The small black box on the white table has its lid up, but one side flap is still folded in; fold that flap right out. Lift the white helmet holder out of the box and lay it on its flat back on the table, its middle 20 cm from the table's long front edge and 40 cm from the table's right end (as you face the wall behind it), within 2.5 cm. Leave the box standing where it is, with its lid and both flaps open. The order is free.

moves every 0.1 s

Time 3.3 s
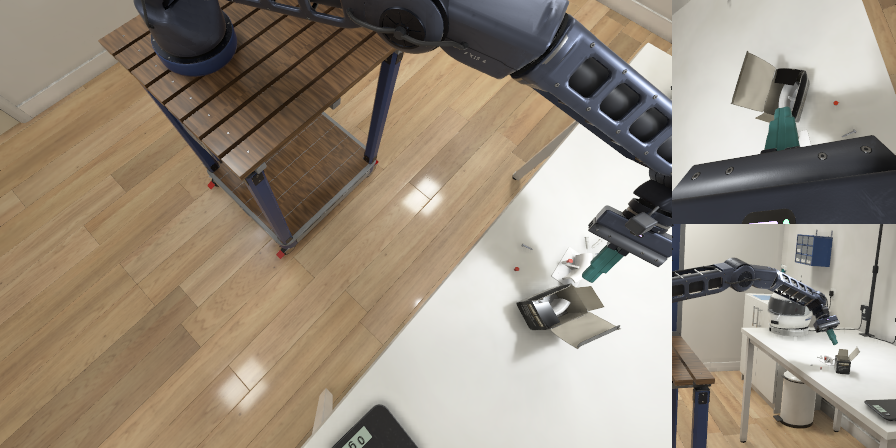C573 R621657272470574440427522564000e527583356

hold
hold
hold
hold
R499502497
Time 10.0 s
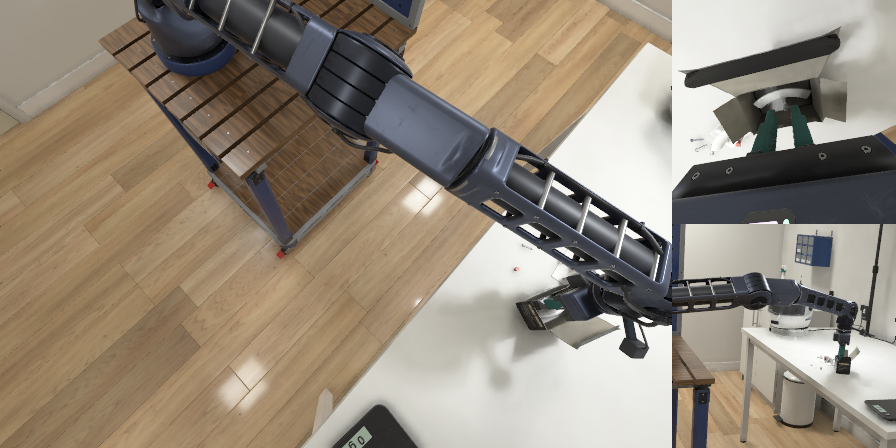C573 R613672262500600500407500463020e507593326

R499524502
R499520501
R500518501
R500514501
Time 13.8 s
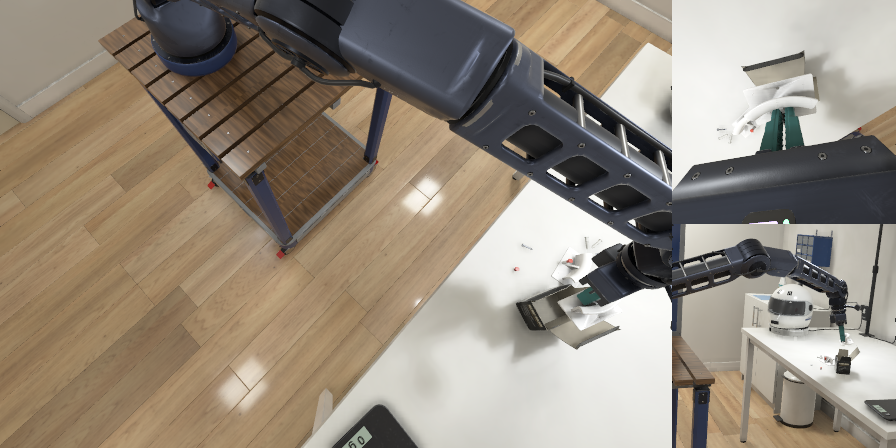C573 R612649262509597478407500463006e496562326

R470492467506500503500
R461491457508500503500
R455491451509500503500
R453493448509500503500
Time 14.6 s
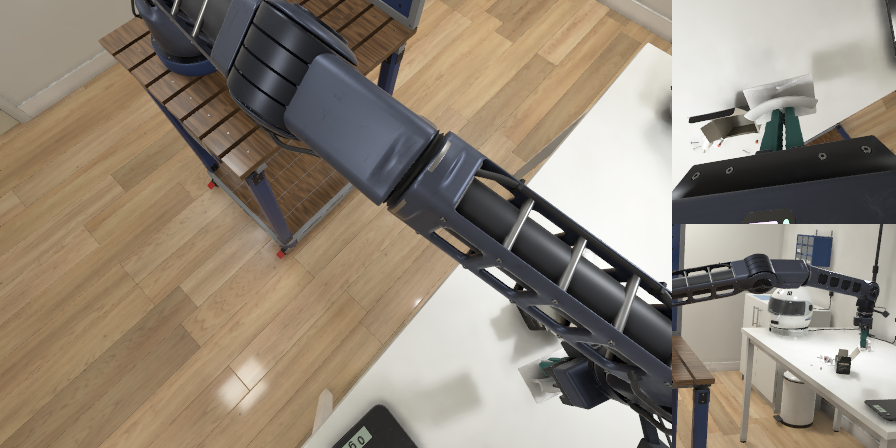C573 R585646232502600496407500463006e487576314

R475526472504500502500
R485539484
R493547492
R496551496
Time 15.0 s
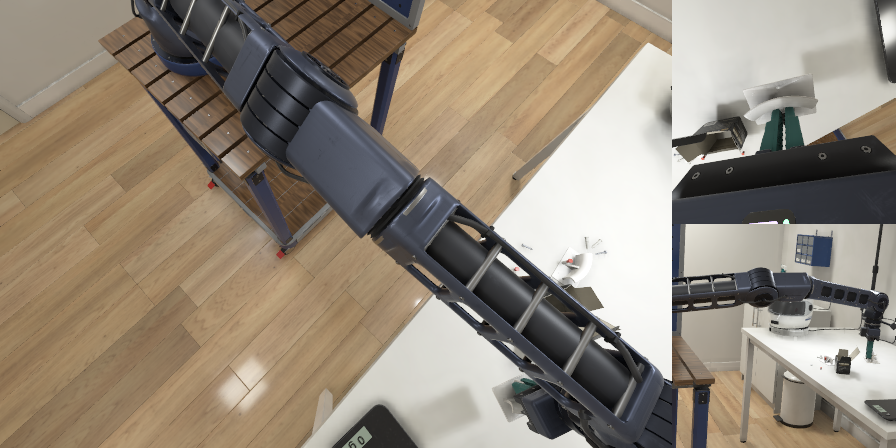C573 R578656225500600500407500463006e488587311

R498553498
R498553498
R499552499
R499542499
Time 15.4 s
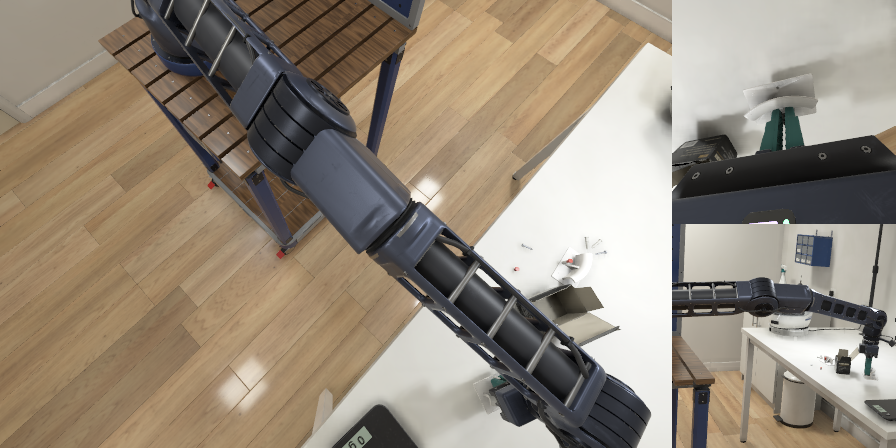C573 R578672225500600500407500463006e488596310

R500531499
R500518499
R500511500
hold
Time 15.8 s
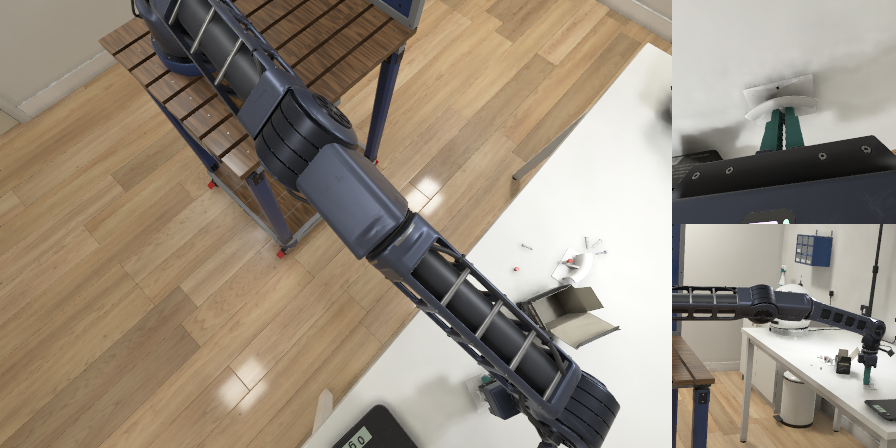C573 R578682224500600500407500463006e489601310

hold
hold
R500501500500500500515
hold
hold
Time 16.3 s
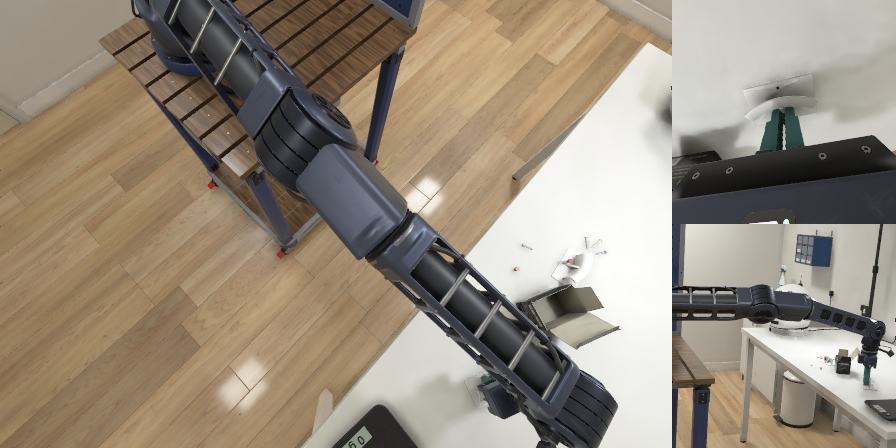C573 R578683224500600500407500463009e489601310

hold
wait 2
R500495500
R499487501
R499475502499499499504
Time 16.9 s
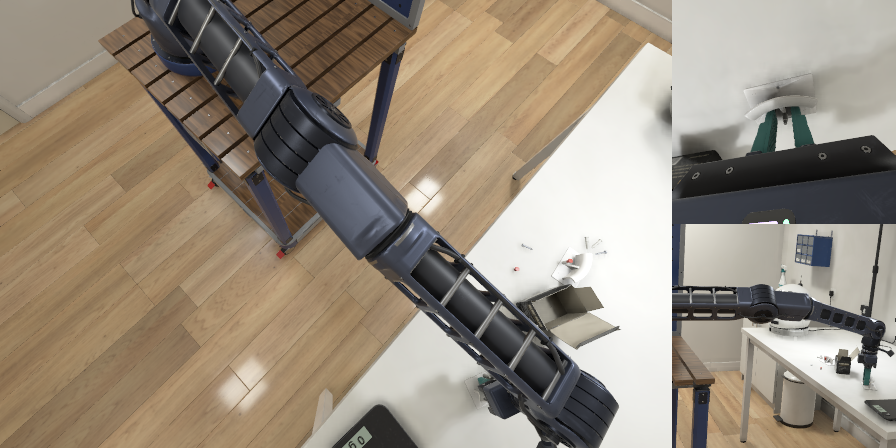C573 R578682224500600500407500463021e489600310

R497463504498498498500e479459492
R495459506494495496518
R493461509490492492500
R490466511486489490519
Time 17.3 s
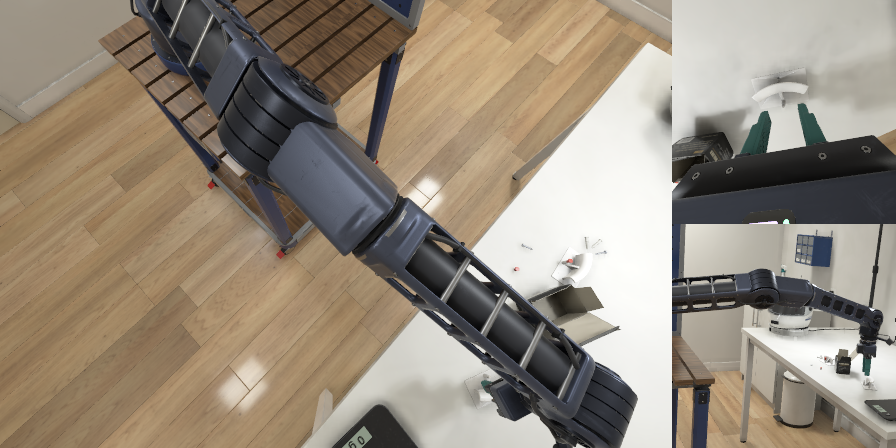C573 R576670226504600494409501459039e480583307

R489469514484488488500
R489469515483487487514
R488469515483487486500
R488469514483486486513
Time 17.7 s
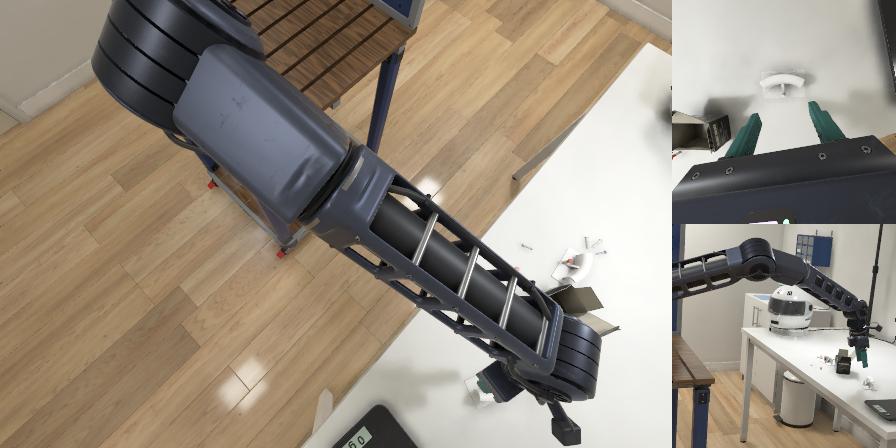C573 R573660230520595477416504446066e463558307

R489470514483486487500
R489470515482486487514
R489469515482486487500
R489469515483487487513
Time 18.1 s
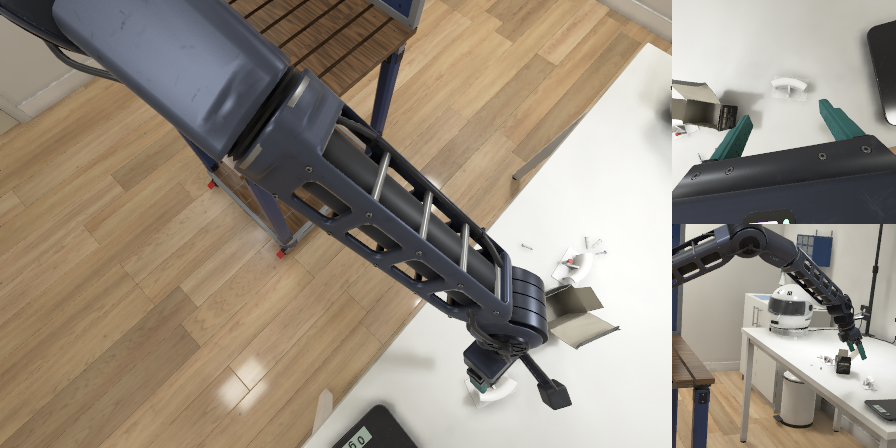C573 R569650235538585463426504433093e452540312

R490470515484487488500
R492474514486489489504
R493480511489491492500
R495486507493494495500
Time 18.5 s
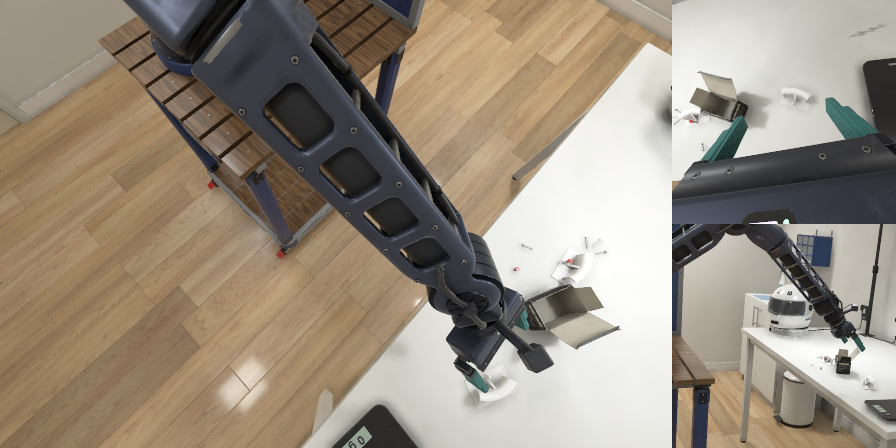C573 R566641239554572456436500423110e453524324

R497492504497497497500
hold
hold
hold
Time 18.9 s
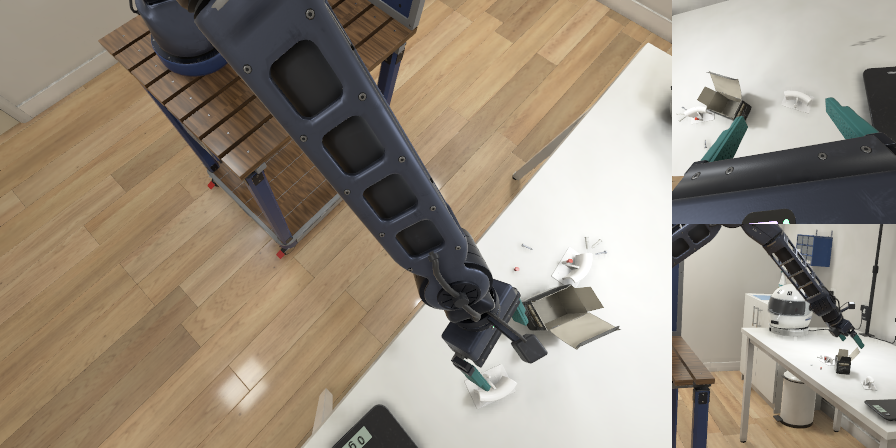C573 R566639240557569455438500421110e456521329

hold
hold
hold
hold
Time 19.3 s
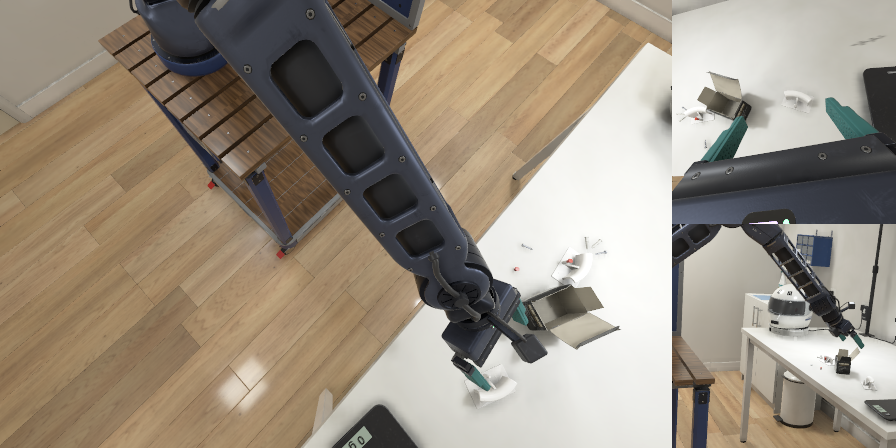C573 R566639240557569455438500422110e456521329

hold
hold
hold
hold
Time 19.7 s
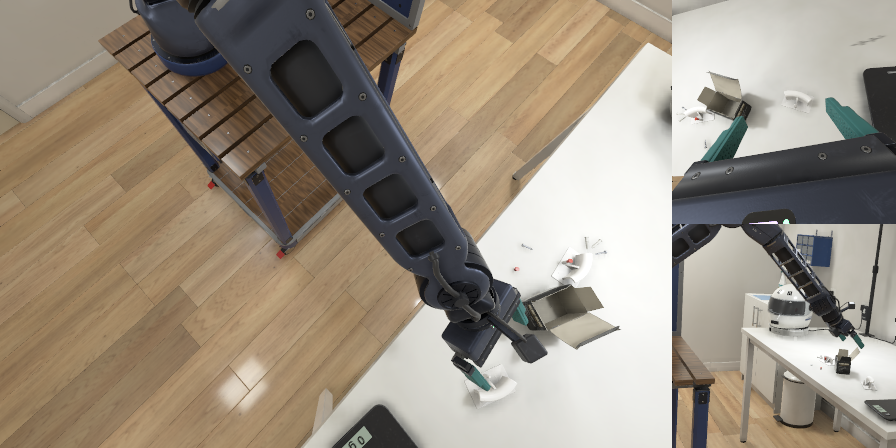C573 R566639240557569455438500422110e456521329

done
